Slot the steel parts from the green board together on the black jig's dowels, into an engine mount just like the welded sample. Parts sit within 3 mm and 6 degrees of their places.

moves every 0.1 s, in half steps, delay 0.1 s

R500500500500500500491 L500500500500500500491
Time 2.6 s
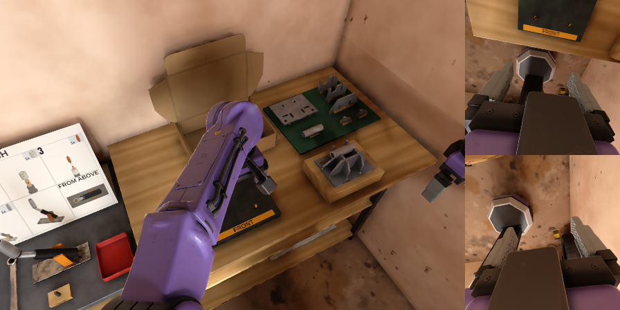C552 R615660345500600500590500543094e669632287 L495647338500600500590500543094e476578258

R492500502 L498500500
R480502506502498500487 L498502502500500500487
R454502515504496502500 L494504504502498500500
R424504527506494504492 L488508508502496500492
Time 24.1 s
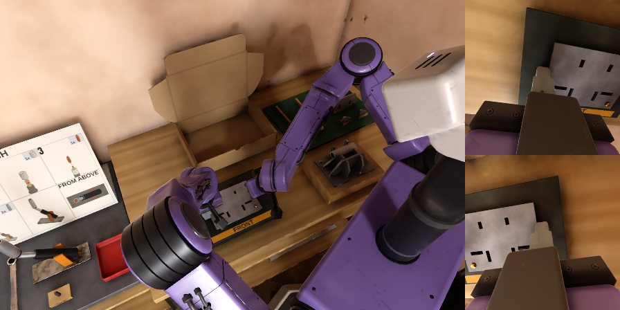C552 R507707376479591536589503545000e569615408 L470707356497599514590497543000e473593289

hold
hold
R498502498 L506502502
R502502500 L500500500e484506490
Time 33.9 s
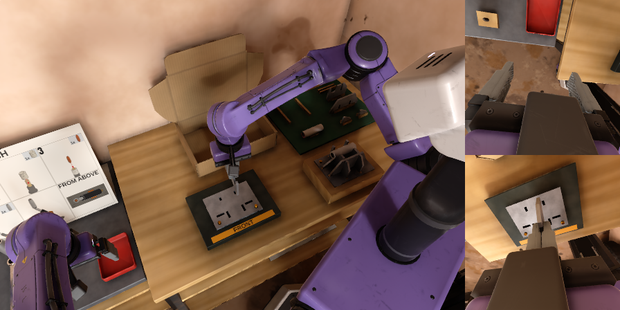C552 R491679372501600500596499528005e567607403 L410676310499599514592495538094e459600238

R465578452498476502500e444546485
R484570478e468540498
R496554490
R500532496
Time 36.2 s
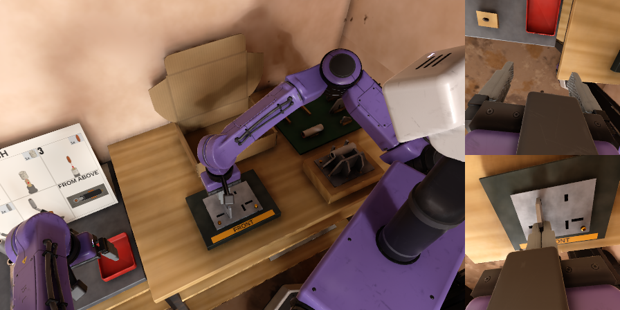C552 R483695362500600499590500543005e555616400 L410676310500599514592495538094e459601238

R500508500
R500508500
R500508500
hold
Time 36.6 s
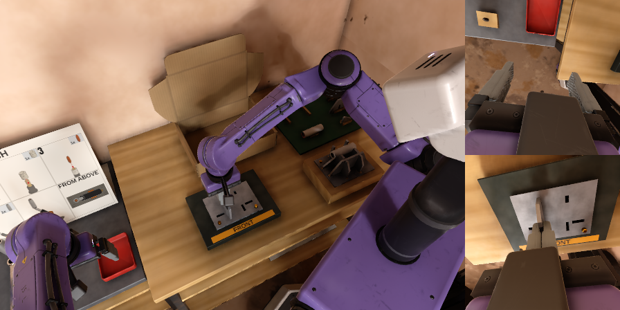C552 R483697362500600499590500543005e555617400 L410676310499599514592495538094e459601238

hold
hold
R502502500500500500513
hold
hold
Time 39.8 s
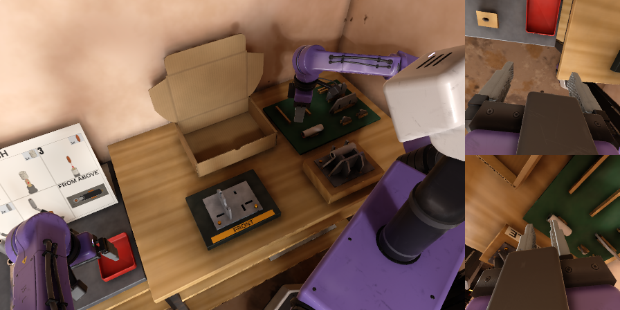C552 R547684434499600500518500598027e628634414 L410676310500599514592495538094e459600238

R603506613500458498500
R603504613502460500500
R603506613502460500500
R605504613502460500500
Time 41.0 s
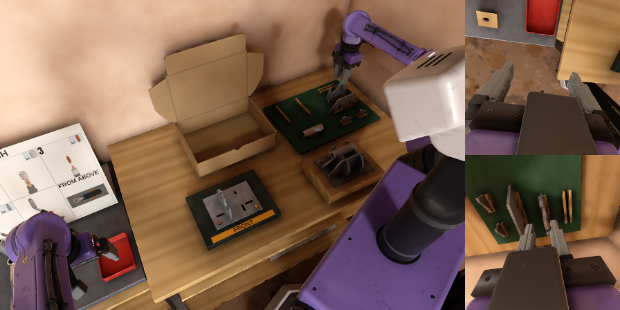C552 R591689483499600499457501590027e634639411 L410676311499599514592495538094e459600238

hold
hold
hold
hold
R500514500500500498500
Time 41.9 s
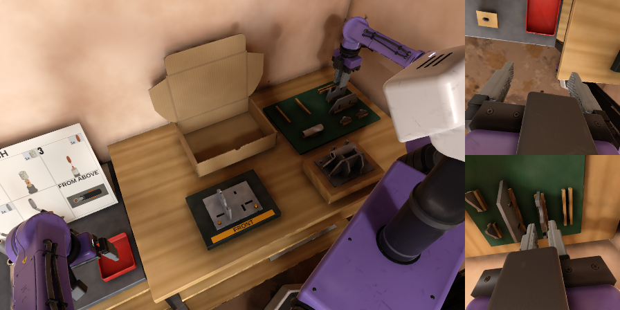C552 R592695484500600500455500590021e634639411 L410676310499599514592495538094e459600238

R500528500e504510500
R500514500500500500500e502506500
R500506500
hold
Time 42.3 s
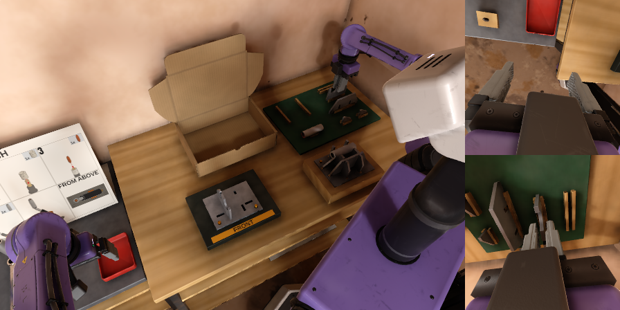C552 R592701484500600500455500589015e634641411 L410676310499599514592495538094e459601238

hold
hold
hold
R500500500500500500484
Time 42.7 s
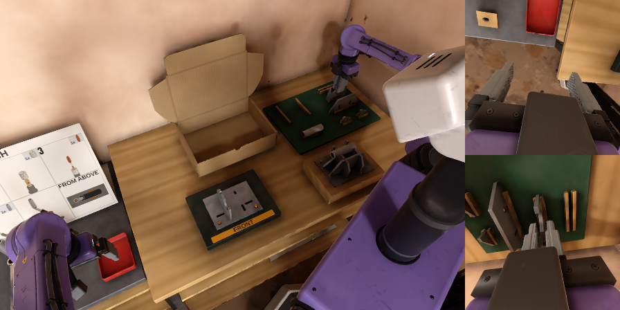C552 R592701484500600500455500590015e634641411 L410676310499599514592495538094e459601238

hold
hold
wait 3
R500490500
R500476500
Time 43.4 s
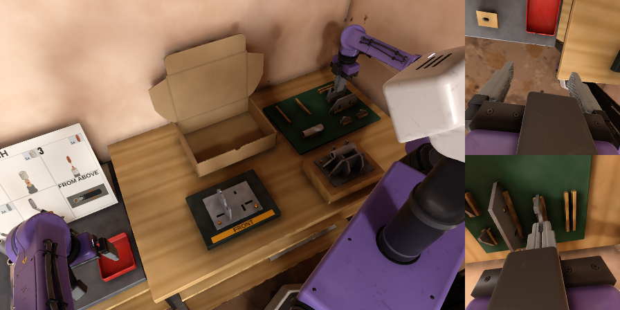C552 R592701484500600500455500590005e634641411 L410676310499599514592495538094e459601238

R498454498500496500500
R494434490500490500500
R474418468500480500500
R453416443500470500500
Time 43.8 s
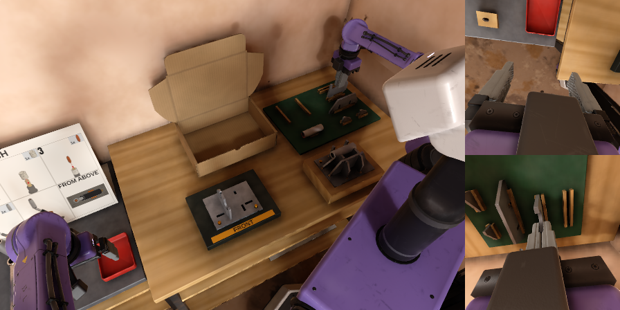C552 R592694483500600500453500588005e634641411 L410676311499599514592495538094e459601238

R431432417500464500500
R417452401500460500500
R407474391500458500500
R403488387498458500500
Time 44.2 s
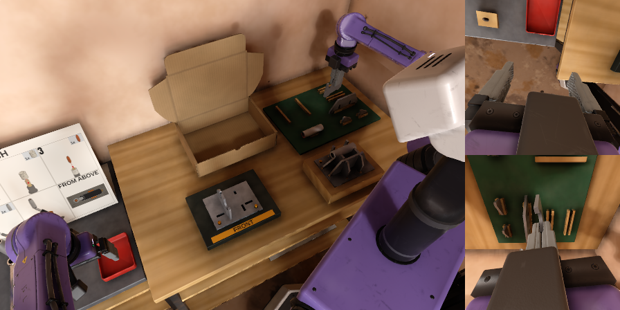C552 R582684471500600501437499578005e637640409 L410676310499599514592495538094e459601238

R403496385498458500500
R404498383498458500500
R404498383498458500500
R404498383498458500500
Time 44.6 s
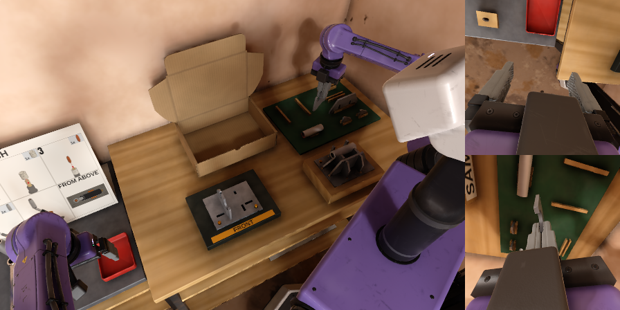C552 R569683456500600501423500564005e637640409 L410676311499599514592495538094e459601238

R404498383498458500500
R402500381498458500500
R402500381500458502500e448484525
R404500383500458502500e436482527
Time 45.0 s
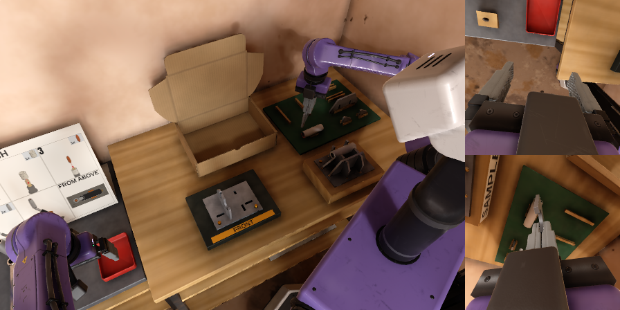C552 R552683436501600501410500543005e633637412 L410676311499599514592495538094e459601238

R404500383500458502500
R404498383498458500500
R404498383498458500500
R404498383498458500500
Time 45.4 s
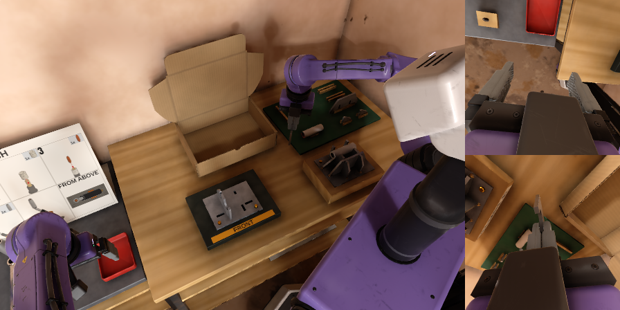C552 R537683418500600501402500521005e622634416 L410676311499599514592495538094e459600238

R404500383498458502500
R404500383498458502500e386478511
R404500383500458502500e376480502
R402498383500458500500e372484496
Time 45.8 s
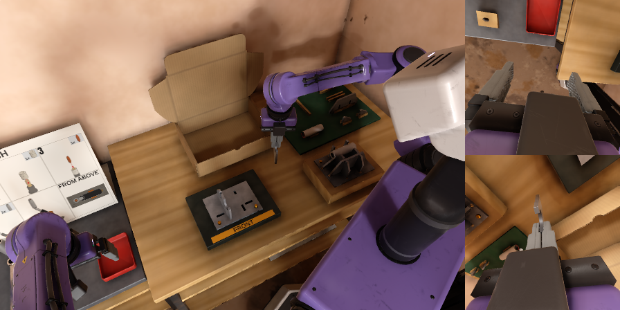C552 R522683400500600501400500499005e606628419 L410676310499599514592495538094e459600238

R402500381500458502500
R402502381498458500500
R404510383498458502500e370498470
R409520389498460502500e374510464
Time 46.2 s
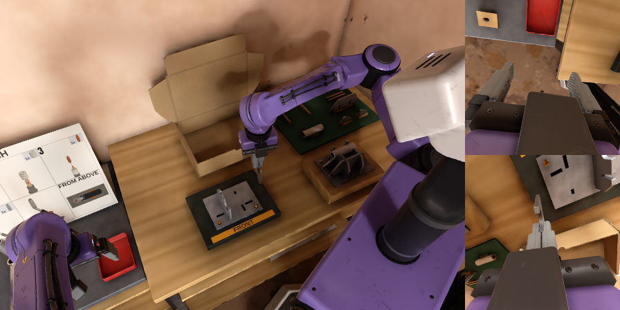C552 R507683382500600501403501476005e586626417 L410676310499599514592495538094e459601238

R429538411498466502500
R451552437498474502500
R474554466500484502500
R488546486
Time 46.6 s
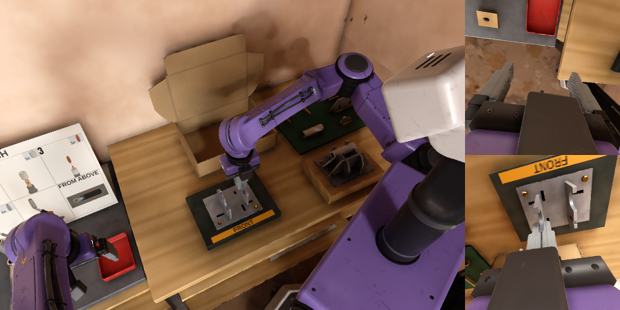C552 R496689369500600500409500459005e568628412 L410676310499599514592495538094e459600238

R496528496
hold
R500504498
hold
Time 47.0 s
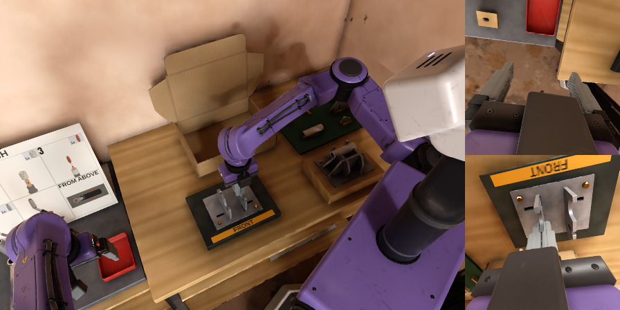C552 R495694368499600501410500457005e566631412 L410676311499599514592495538094e459600238

hold
hold
R500502500
R500504500
R500506500498500498500
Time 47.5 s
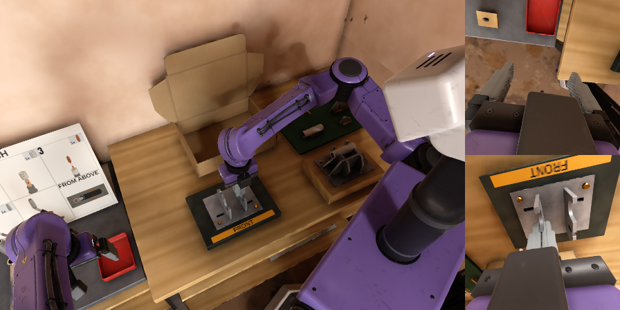C552 R495694368499600500410500457005e566631412 L410676310500599514592495538094e459600238

R500506502
R500506502
R502506500500500500500
R502506500
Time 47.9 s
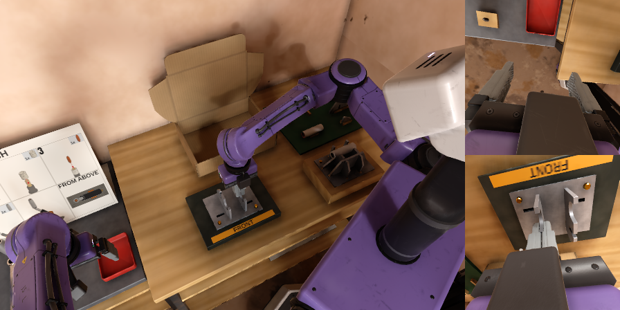C552 R495696368500600500410500457005e566632412 L410676310500599514592495538094e459600238

R502508500
R500508500
R500508500
hold
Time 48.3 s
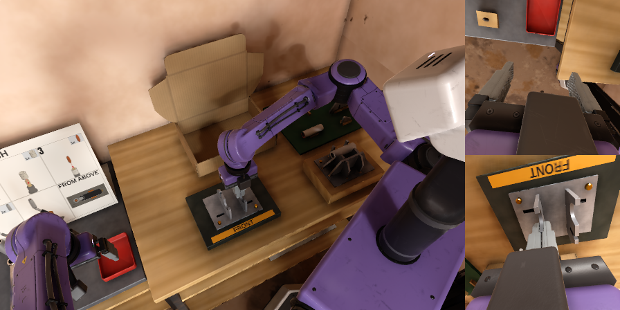C552 R495697368500600500410500457005e566632412 L410676310499599514592495538094e459600238

hold
hold
R500504500500500500513
hold
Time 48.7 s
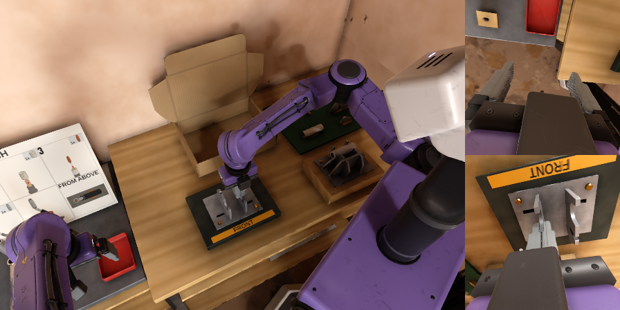C552 R495697368500600500410500457008e566632412 L410676310499599514592495538094e459600238

hold
hold
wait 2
R500486500e500502500
R502472500
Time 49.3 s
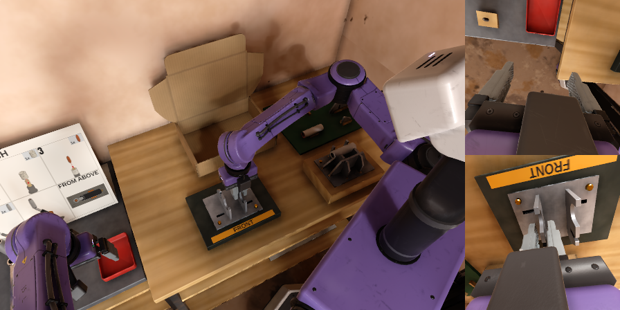C552 R495698368500600500410500457018e566633412 L410676310499599514592495538094e459600238

R504448502500504500500
R512430508500508500500
R538428528500518500500
R569440553500530500503e584466525
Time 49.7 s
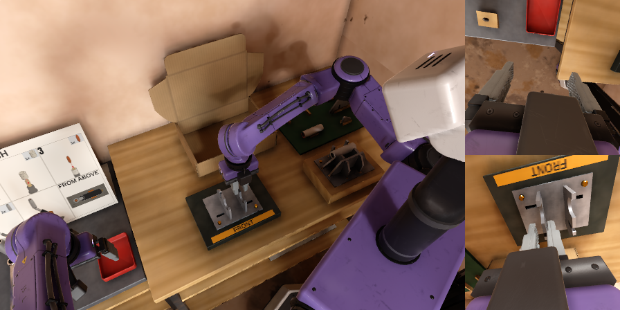C552 R495690368500600500409500459018e567630412 L410676310500599514592495538094e459601238

R595464573500538500500e618482536
R611484585498542498504e632496534
R617500590500544498500e642506528
R619506592500544498500e646516518
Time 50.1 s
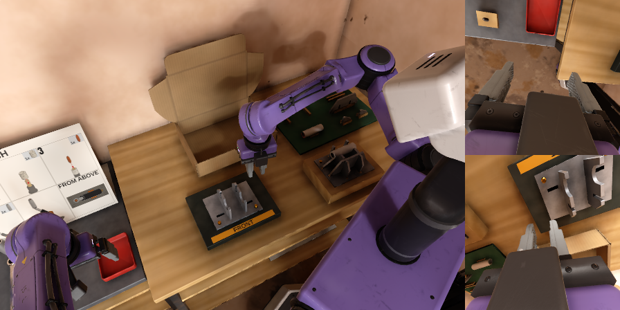C552 R509684379499600500403499478025e582626416 L410676310500599514592495538094e459601238

R619510590500544498500
R617512590500544498500
R619514590500544498500
R619514592500544498503
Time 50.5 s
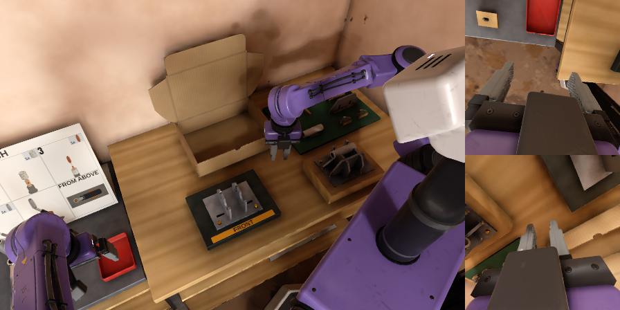C552 R525685392499600500400499499025e605628419 L410676310500599514592495538094e459601238

R619514590500544498500
R619514590500544498500
R619514590500544498500
R619514590500544498500
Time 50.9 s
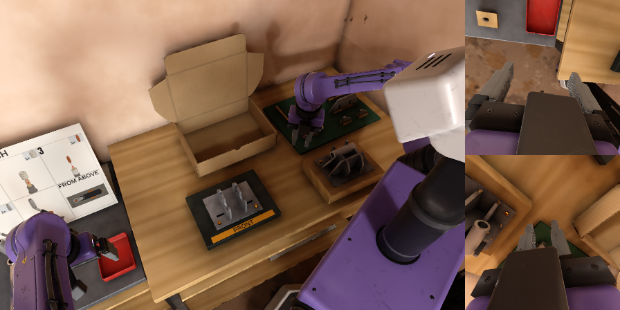C552 R546687408499600500403499525028e627635414 L410676310500599514592495538094e459601238

R619512592500544498500
R619514592500544498500
R619514592500544498500e575542437
R619514592500544498500e563536439
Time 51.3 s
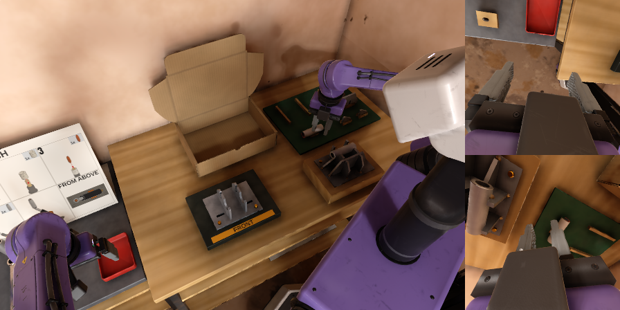C552 R562689420499600499410499544028e644644404 L410676310500599514592495538094e459601238

R621514592500544496500
R621512592500544498500
R621512592500544498500
R619512592502544498500
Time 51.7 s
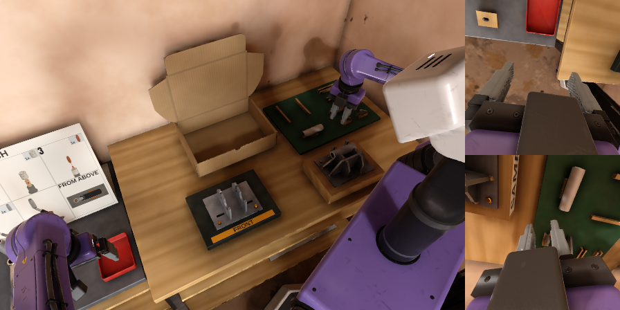C552 R582691436499600499425500566028e653649395 L410676310500599514592495538094e459601238

R621514592502544498500
R619518590502544498500
R611524583500542498500
R597532573500538498500
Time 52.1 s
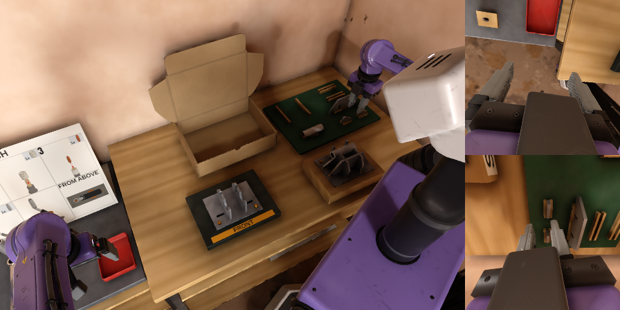C552 R600693450499600500443500582028e657652390 L410676310500599514592495538094e459601238

R567538551500528498500
R538538528
R516528512
hold
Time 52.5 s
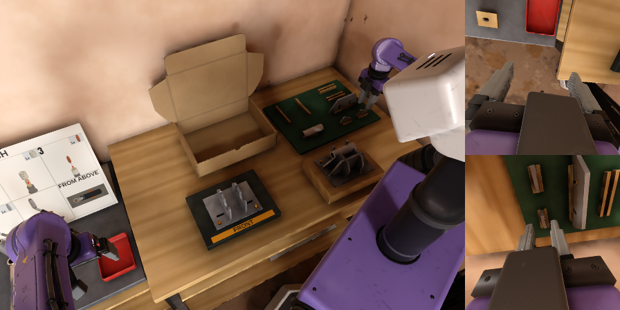C552 R610698458499600499455501590028e657653389 L410676311499599514592495538094e459601238

hold
hold
hold
R500514500
R498530502502498500494
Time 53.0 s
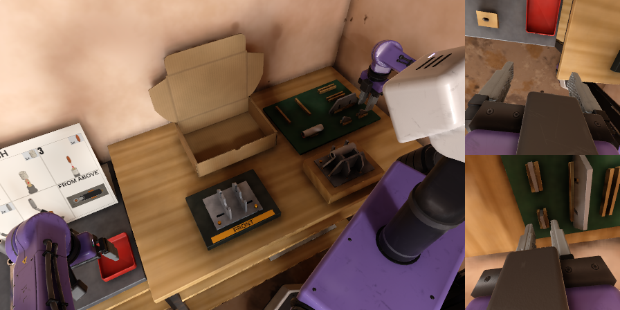C552 R611700458500600500456500590028e658653389 L410676310499599514592495538094e459601238

R498544502
R498546502502498498488
R500538500
R500528500
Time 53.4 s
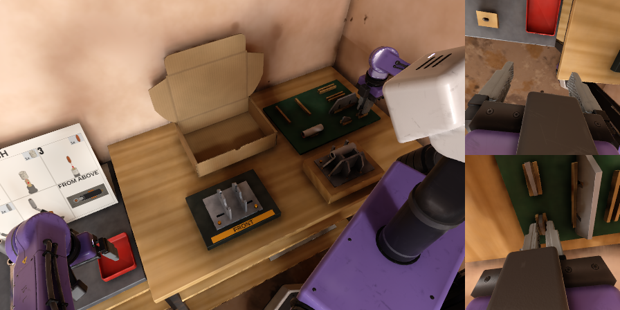C552 R611706458500600500455500589015e658654389 L410676310499599514592495538094e459601238

R500516500500500500500
hold
hold
hold
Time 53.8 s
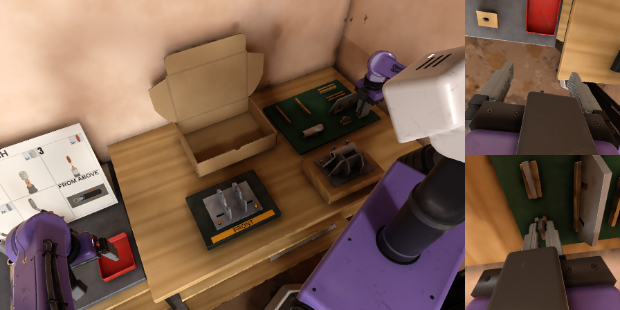C552 R611709458500600500455500589015e657654389 L410676310499599514592495538094e459601238

R500500498500500500485
hold
hold
R500500500
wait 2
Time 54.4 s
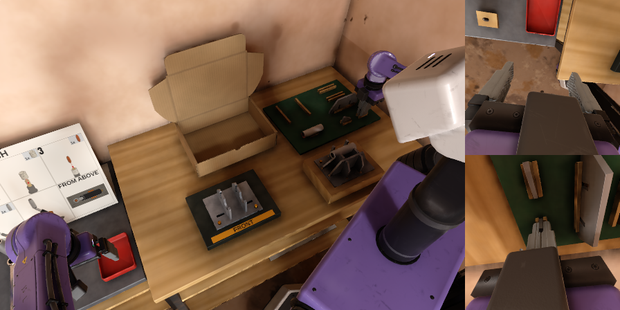C552 R611709458500600500455500589005e658654389 L410676310499599514592495538094e459601238

R500488500
R500476500
R498454498
R492436494
R470422474
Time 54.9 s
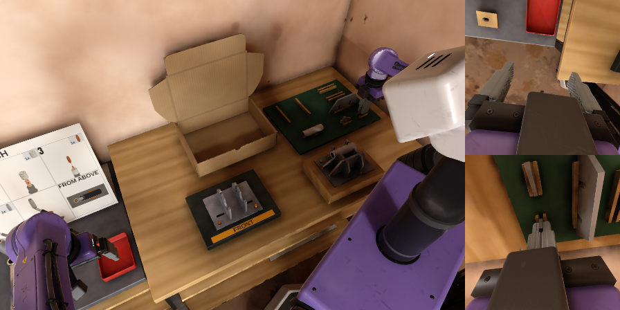C552 R610705458500600500455500589005e658654389 L410676311499599514592495538094e459601238

R445418451
R419434429
R401456415
R391476407498502500500
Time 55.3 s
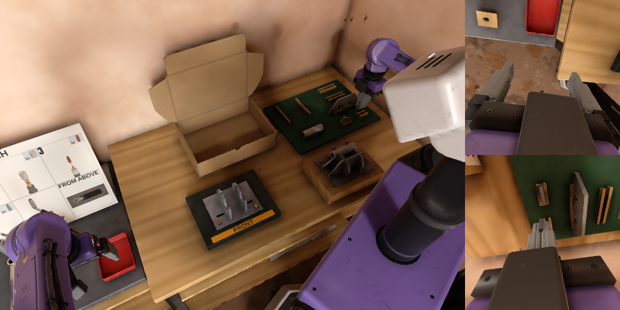C552 R602693451500600501455499589005e658652389 L410676310499599514592495538094e459601238

R385490403
R385496401
R385500399
R385500399
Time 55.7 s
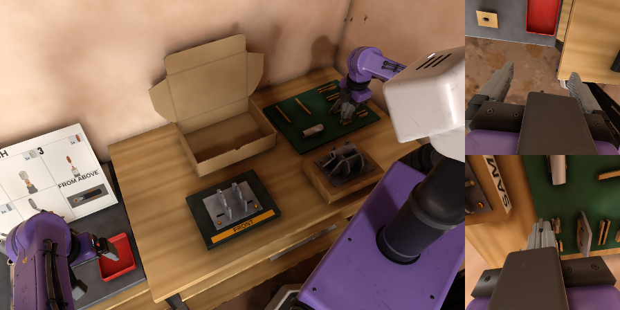C552 R587691438501600501456500590005e656649392 L410676310499599514592495538094e459601238

R383500398
R383502398
R385502399
R385502399
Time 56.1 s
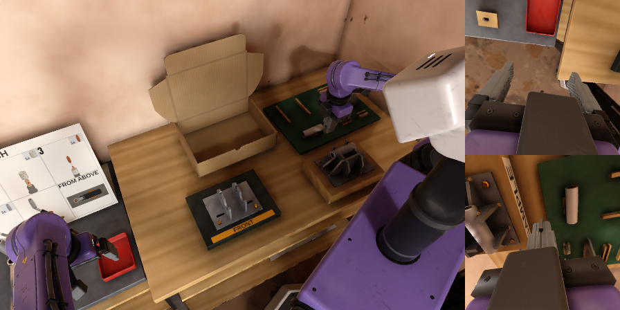C552 R567691421501600501456500590005e649646400 L410676310499599514592495538094e459601238

R385500399
R385500399498502502500
R385500401
R385500401
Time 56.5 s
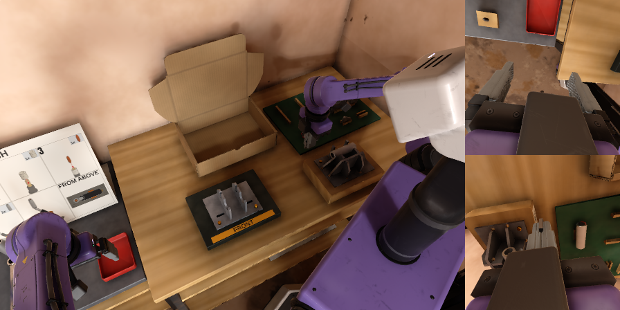C552 R549691405501600501456500590005e635640411 L410676310499599514592495538094e460601238

R385500399
R385500399
R383500398e342460518
R383500398e338468504
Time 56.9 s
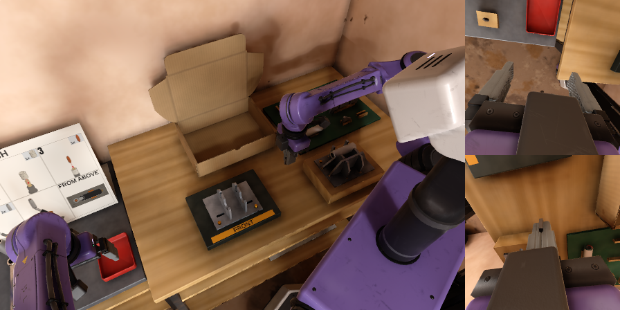C552 R532691390501600500457500590005e613633418 L410676310499599514592495538094e460601238

R383504398e340476492
R385512401e342484478
R391524407500502502500e354494470
R409538425e380508470
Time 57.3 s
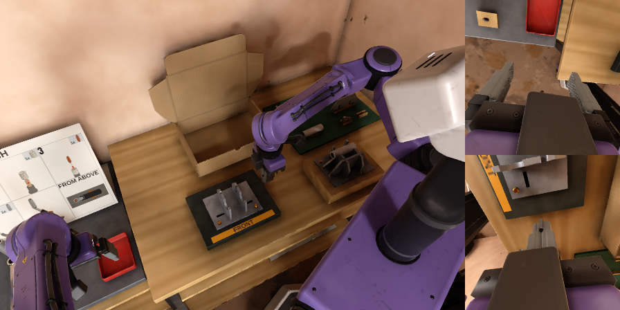C552 R514692375501600500457500590005e588628418 L410676310499599514592495538094e459600238

R433550445e412522477
R458552467
R478544484
R490530492
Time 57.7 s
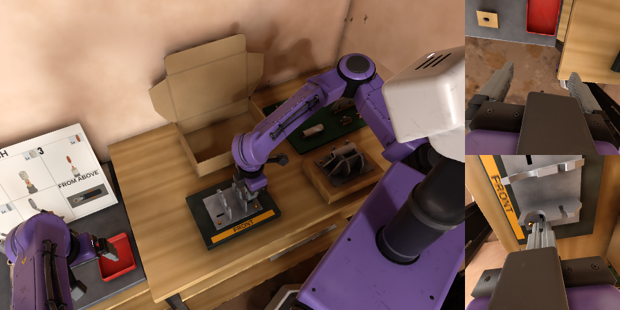C552 R503699366501600501457500590005e571630414 L410676310499599514592495538094e459600238

hold
R498506498
hold
hold
R500492500
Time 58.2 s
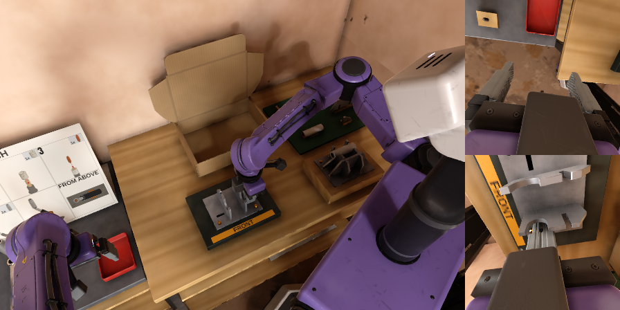C552 R502702366500600500458500591005e569631413 L410676310499599514592495538094e459600238

R500484500500500498500
R502478502504500490500
R502480502510500478500
R504492502514500466500
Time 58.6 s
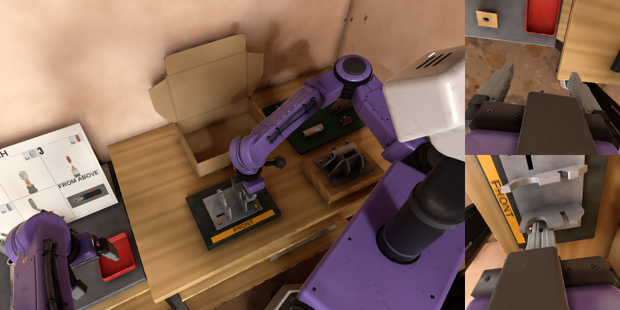C552 R502700366501600501458500591005e569630413 L410676310499599514592495538094e459600238

R502504502519500460500e427476451
R502514502521500458500
R502518502519500460500
R500520500514500472500
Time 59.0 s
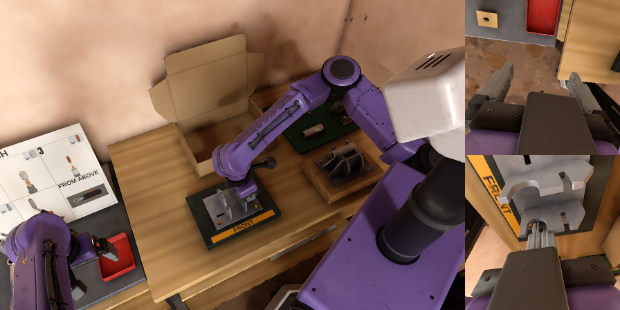C552 R503700366523597511458500591005e559626407 L410676310499599514592495538094e459601238

R498520498
R498514498
hold
hold
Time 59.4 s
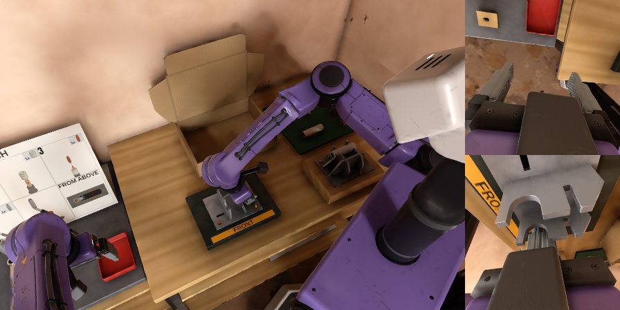C552 R502703366532593515458500591005e552625401 L410676310499599514592495538094e459601238

hold
R500502500
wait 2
R500502500
R498504498500498498500
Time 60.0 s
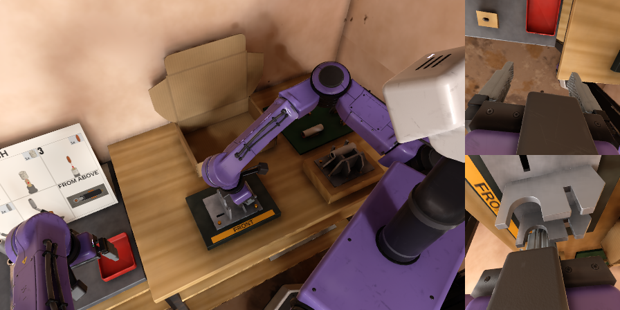C552 R502703366532593515458500591005e552626401 L410676310499599514592495538094e459601238

R498508498
R496508498
R498510500
R498508500
